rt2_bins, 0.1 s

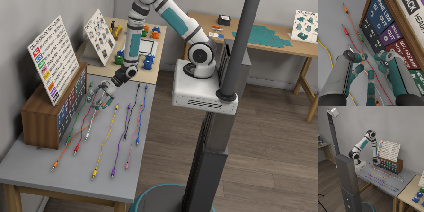R 547 23 160, 61 35 -71, 29 -93 -22, 39, tips 0 -28 147, 26 -8 147, 16 22 147, -16 22 147, -26 -8 146. Camera 221 1493 1169, 0 -84 -55, -99 -8 13

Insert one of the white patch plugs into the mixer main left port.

0 129 127 124 128 128 143 192 128 128 128 128 128 128 128 128 128 128 128 128 128 128 128
